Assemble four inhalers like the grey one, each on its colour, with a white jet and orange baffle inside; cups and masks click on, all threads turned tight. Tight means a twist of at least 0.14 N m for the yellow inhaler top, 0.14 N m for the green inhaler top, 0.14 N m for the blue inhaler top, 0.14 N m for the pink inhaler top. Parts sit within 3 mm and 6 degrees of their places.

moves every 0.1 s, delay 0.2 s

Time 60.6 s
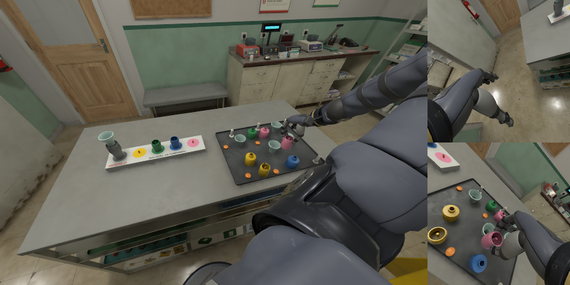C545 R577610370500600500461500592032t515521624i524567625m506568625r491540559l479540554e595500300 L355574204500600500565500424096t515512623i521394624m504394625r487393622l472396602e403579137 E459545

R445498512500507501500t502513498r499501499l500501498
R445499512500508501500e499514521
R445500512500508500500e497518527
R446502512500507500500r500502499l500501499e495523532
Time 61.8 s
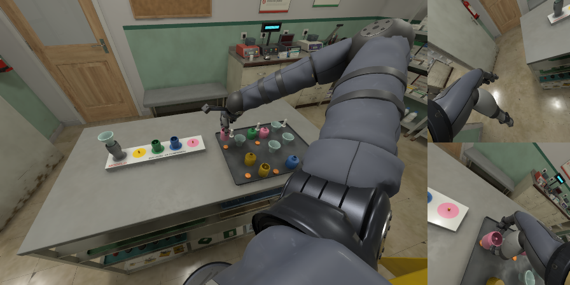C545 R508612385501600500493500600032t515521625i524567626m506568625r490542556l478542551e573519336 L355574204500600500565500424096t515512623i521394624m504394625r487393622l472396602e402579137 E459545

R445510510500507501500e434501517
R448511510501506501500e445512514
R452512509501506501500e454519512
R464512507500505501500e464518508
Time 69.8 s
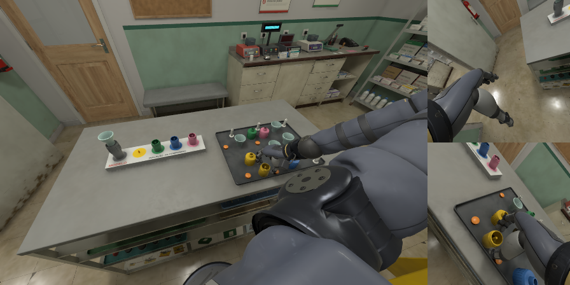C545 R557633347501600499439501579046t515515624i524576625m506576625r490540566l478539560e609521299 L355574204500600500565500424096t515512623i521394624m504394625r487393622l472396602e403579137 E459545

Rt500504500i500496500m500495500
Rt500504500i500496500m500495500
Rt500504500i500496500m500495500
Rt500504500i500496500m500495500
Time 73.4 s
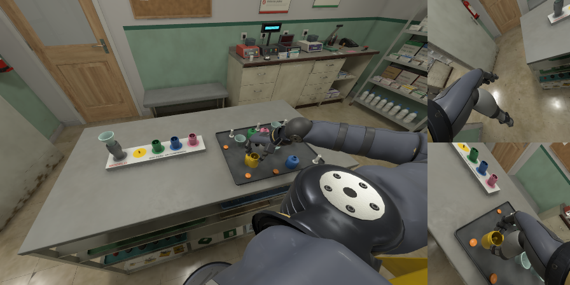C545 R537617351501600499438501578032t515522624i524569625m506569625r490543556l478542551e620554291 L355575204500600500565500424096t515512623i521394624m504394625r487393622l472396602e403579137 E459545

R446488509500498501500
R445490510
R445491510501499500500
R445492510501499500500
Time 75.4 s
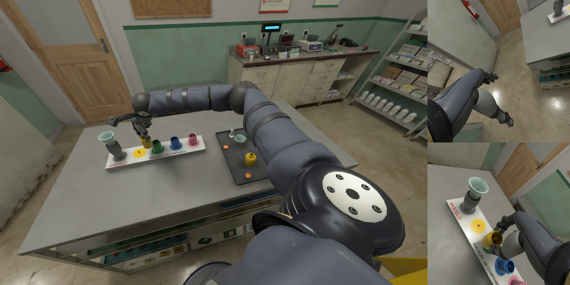C545 R417614372501600500430501571032t515522624i524569625m506569625r490543556l478542551e517556349 L355575204500600500565500424096t515512623i521394624m504394625r487393622l472396602e403579137 E459545

R477521505e474509489
R490516503
R498509503
R501505502
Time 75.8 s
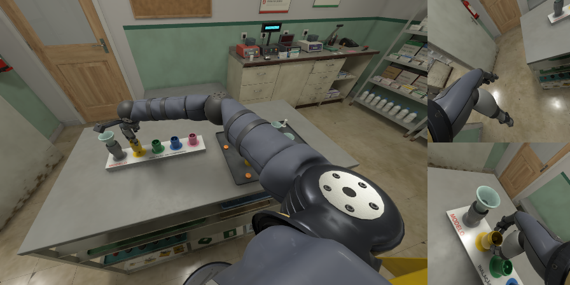C545 R408621374501600500429501571032t515522624i524569625m506569625r490543556l478542551e505560344 L355574204500600500565500424096t515512623i521394624m504394625r487393622l472396602e403579137 E459545

R501502501
hold
hold
hold
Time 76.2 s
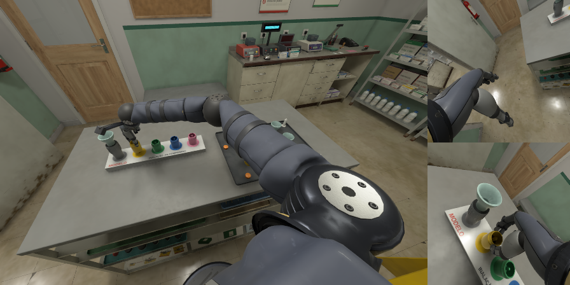C545 R408622374500600500429500571032t515522624i524569625m506569625r490543556l478542551e504561344 L355574204500600500565500424096t515512623i521394624m504394625r487393622l472396602e403579137 E459545

hold
R500503500
R499505500501500500500
R499506500
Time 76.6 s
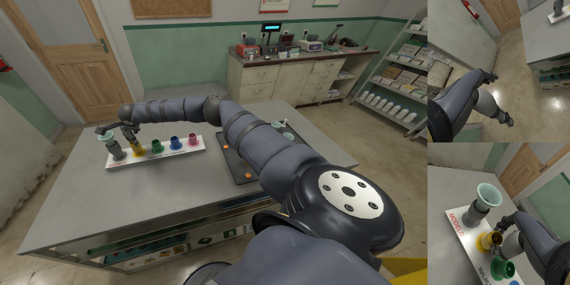C545 R408622374500600500429500571032t515522624i524569625m506569625r490543556l478542551e504561344 L355574204500600500565500424096t515512623i521394624m504394625r487393622l472396602e403579137 E459545

R500506500
R500507499
R500506499
R500504500
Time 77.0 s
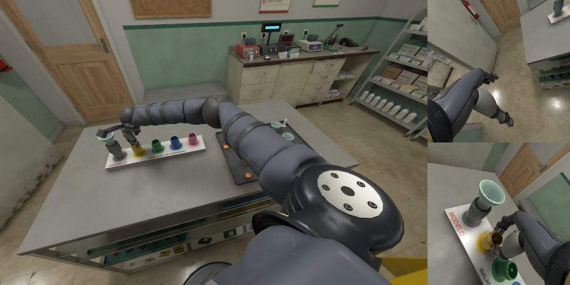C545 R408625374500600501429499571032t515522624i524569625m506569625r490543556l478542551e504563343 L355574204500600500565500424096t515512623i521394624m504394625r487393622l472396602e403579137 E459545

hold
hold
hold
R501503500t502520495i499490497m499488495r500499501l501499501
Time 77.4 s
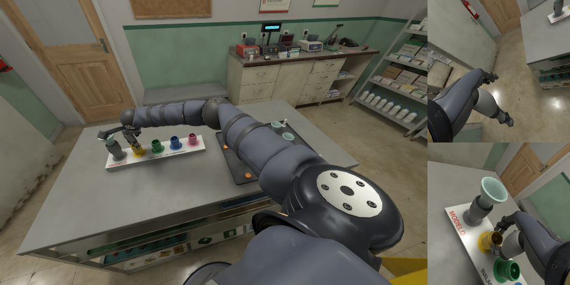C545 R408626374500600501429499571032t515522624i524569625m506569625r490543556l478542551e504563343 L355574204500600500565500424096t515512623i521394624m504394625r487393622l472396602e403579137 E459545

R501507500t503532490i498484495m499483493
R500511500t503535487i498482494m499481491
R500513499t504536487m500480492l500501500
R501516499i497483495r500501499
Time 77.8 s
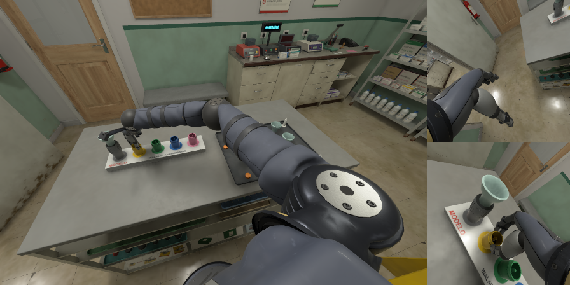C545 R407628375499600502429498571030t514523624i525567625m505568625r490542557l478541552e503564343 L355574204500600500565500424096t515512623i521394624m504394625r487393622l472396602e402579137 E459545

R501519500
R500520500m500481493
R500521499
hold
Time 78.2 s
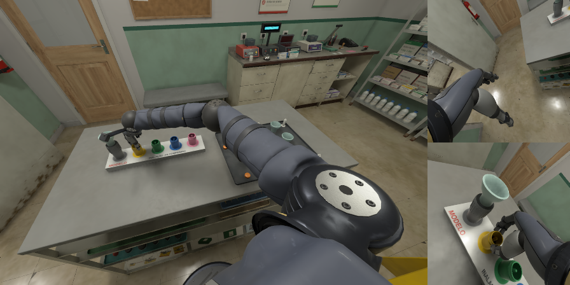C545 R407628375499600502429497571030t514523624i524567625m506568625r490543556l478542551e502565344 L355574204500600500565500424096t515512623i521394624m504394625r487393622l472396602e402579138 E459545

hold
R500513500
R500506500
R500500500
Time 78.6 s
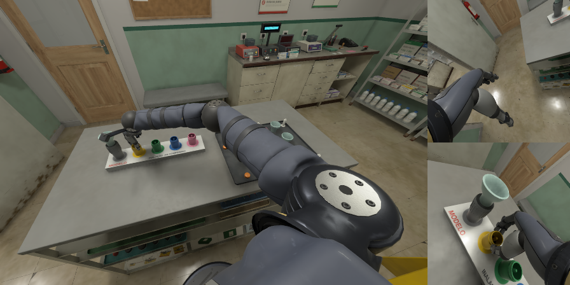C545 R407628375499600502429498571030t515523624i524568625m506568625r490543556l478542551e502565344 L355574204500600500565500424096t515512623i521394624m504394625r487393622l472396602e402579138 E459545

R500496499
R500495499
hold
hold
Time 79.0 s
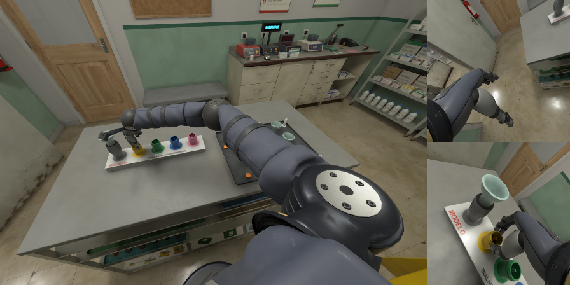C545 R408627374500600501429500571030t515523624i524568625m506568626r490543556l478542551e504564343 L355574204500600500565500424096t515512623i521394624m504394625r487393622l472396602e403579136 E459545

R500498499t501519495i499491497m500490496
R500500499t500499500i500499500m500499500
Rt500498500i500502500m500502500
R501499500t500497500i500503500m500503500
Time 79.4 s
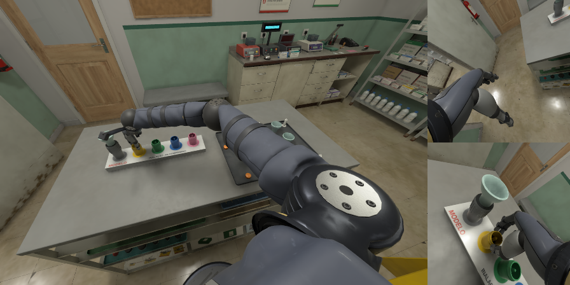C545 R408628374500600501429499571031t515522624i524569625m506568626r490543556l478542551e504565343 L355574204500600500565500424096t515512623i521394624m504394625r487393622l472396602e403579137 E459545

R511492503500502500500t500497500i500504500m500505500e510492506
R524486507500504500500t500494500i500507500m500508500r500499502l500499501e521487512
R539486512500506500500t500491500i499511500m500511500r500500504l501498505
R550489515500508500500t500494500i499509500m500508499r500499505l500499503
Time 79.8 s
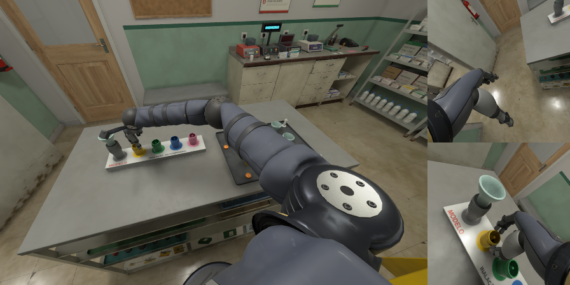C545 R414623376500600502432499573044t515517624i524575626m506575626r490543557l478542552e509561345 L355574204500600500565500424096t515512623i521394624m504394625r487393622l472396602e403579137 E459545

R554491517500509500500i500505500r500497505l501498505 L501499501
R553494516499509499500r500497504l500499504
R552496515499509499500i500499500r500499504e545494506
R553497515499509500500r500500502e544491504
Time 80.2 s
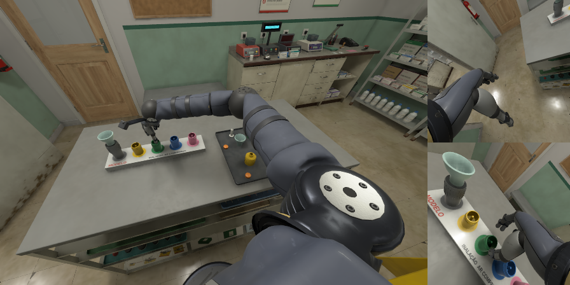C545 R434620382500600502441499581055t515512624i524582626m506582625r490540562l479539557e528559351 L355574204500600500565500424096t515512623i521394624m504394625r487393622l472396602e402579137 E459545

R554497516500509500500r500500502l501500501
R554498516500509500500r500500502l501500501 L501500499
R553498517500509500500
R553500516499509499500
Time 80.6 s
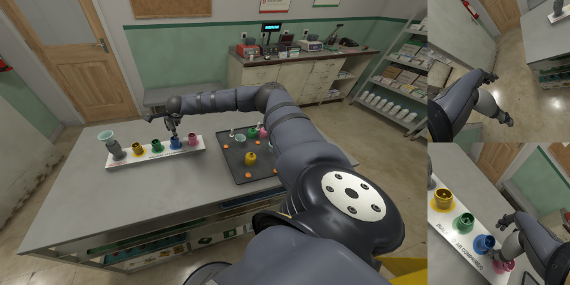C545 R457618389500600502452498588055t515512624i524581626m506582625r490540565l479539559e548556351 L355574204500600500565500424096t515512623i521394624m504394625r487393622l472396602e402579137 E459545

R553499516499509499500
R553499516500509500500e538495490
R553499516500509500500
R553500516500509500500
